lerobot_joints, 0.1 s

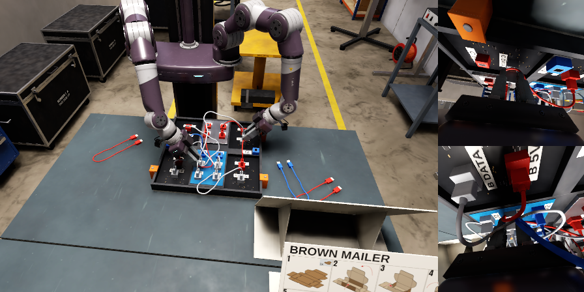R joints -21 48 38 63 66 35 -124, 481 102 81, 2 57 -82, -100 3 0, 23. L joints 43 49 25 98 -141 -46 8, 315 290 76, -1 -64 -77, 100 -2 0, 23. Torso joints 770. Base. Camera 1186 245 837, -72 -6 -69, -8 100 0
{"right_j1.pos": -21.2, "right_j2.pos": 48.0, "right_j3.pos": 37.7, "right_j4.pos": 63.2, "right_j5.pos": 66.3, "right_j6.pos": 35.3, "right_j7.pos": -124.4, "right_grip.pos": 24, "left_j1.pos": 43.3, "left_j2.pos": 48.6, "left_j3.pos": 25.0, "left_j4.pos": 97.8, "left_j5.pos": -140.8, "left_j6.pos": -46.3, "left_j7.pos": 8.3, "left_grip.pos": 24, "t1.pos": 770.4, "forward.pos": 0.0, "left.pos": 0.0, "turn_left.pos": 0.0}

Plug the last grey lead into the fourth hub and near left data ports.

{"right_j1.pos": -21.6, "right_j2.pos": 49.1, "right_j3.pos": 37.5, "right_j4.pos": 62.8, "right_j5.pos": 65.7, "right_j6.pos": 34.5, "right_j7.pos": -123.7, "right_grip.pos": 14, "left_j1.pos": 43.1, "left_j2.pos": 48.7, "left_j3.pos": 25.1, "left_j4.pos": 97.8, "left_j5.pos": -140.7, "left_j6.pos": -46.0, "left_j7.pos": 8.5, "left_grip.pos": 0, "t1.pos": 769.5, "forward.pos": 0.1, "left.pos": 0.0, "turn_left.pos": 0.0}
